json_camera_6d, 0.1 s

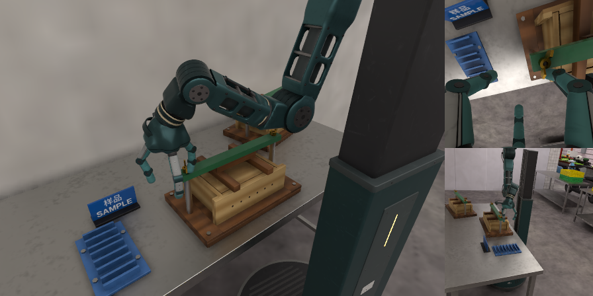R -115 72 648, 2 86 51, 99 5 -13, 89, tips 0 -51 153, 49 28 153, -45 26 152. Base. Camera 573, -2 -86 -51
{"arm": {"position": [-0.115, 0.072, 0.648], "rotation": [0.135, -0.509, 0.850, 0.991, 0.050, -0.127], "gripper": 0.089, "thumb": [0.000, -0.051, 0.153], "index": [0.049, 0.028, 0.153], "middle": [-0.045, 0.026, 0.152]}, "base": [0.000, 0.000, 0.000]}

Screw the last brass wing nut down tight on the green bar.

{"arm": {"position": [-0.128, 0.073, 0.645], "rotation": [0.135, -0.506, 0.852, 0.991, 0.054, -0.124], "gripper": 0.075, "thumb": [0.000, -0.051, 0.153], "index": [0.038, 0.022, 0.152], "middle": [-0.045, 0.026, 0.152]}, "base": [0.000, 0.000, 0.000]}
